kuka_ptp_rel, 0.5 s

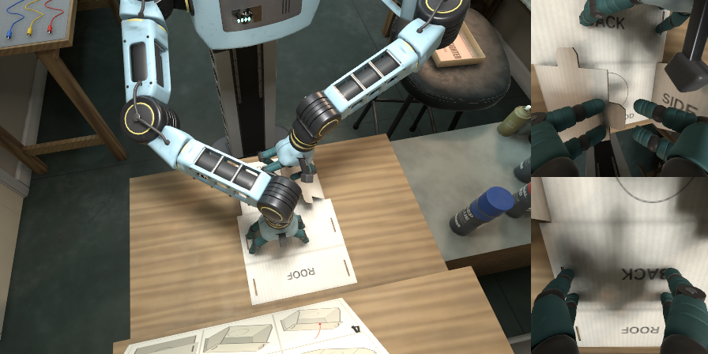R joints 62 21 -71 69 -118 88 142, 547 -118 14, 1 0 -100, 14 99 0, 112, tips 19 -66 131, 19 66 131, -19 66 131, -19 -66 131. L joints 90 17 -106 95 -85 57 -22, 418 -63 78, -4 -31 -95, -13 -94 31, 30, tips 19 22 109, 19 -23 110, -19 -23 109, -19 22 109. Torso joints 707. Base. Camera 785 -223 801, -45 15 -88, 33 94 -1

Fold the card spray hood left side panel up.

R: PTP_REL {A1 1.95, A2 3.30, A3 3.11, A4 3.60, A5 3.20, A6 2.26, A7 -0.92}
R: GRIP(106.8)
L: PTP_REL {A1 5.43, A2 2.67, A3 -2.61, A4 2.28, A5 0.03, A6 9.60, A7 0.25}
L: GRIP(11.5)
L: SET_thumb({thumb_x 0.0, thumb_y -7.5, thumb_z 0.1})
L: SET_index({index_x 0.0, index_y 8.7, index_z 0.0})
L: SET_middle({middle_x 0.0, middle_y 7.7, middle_z 0.4})
L: SET_ring({ring_x 0.0, ring_y -7.1, ring_z 0.4})
